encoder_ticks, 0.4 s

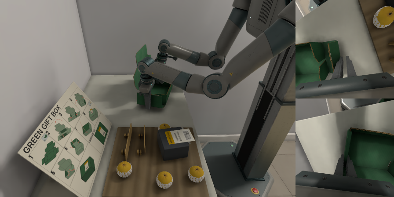R joints 12 -2 7 98 -5 -102 10, 555 -284 37, 13 -5 -99, 31 95 -1, 9. L joints 36 0 -36 68 24 -97 16, 629 28 48, -2 -7 -100, 30 95 -7, 13. Torso joints 927. Base. Camera 635 896 689, 0 -83 -56, -100 1 -1
2188,2029,2128,3161,1991,890,2162,9,2459,2047,1639,2820,2323,947,2231,13,927,0,0,2048

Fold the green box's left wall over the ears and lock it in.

2188,2028,2129,3150,1994,900,2163,8,2454,2026,1688,2859,2393,920,2229,42,926,0,0,2048
